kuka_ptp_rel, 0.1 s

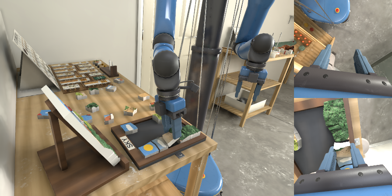R joints -21 30 68 10 -94 57, 575 14 58, -1 19 -98, 58 80 15, 38. L joints 8 -34 143 0 -109 -9, 219 236 91, 0 0 -100, 0 100 0, 60. Torso joints 766. Base. Camera 1062 122 416, -83 -35 -44, -41 91 5

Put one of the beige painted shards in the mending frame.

R: PTP_REL {A1 0.03, A2 0.18, A3 -0.29, A4 -0.27, A5 0.19, A6 -0.56}
R: GRIP(28.4)
L: PTP_REL {A1 0.09, A2 -0.03, A3 0.01, A4 0.01, A5 0.02, A6 -0.09}
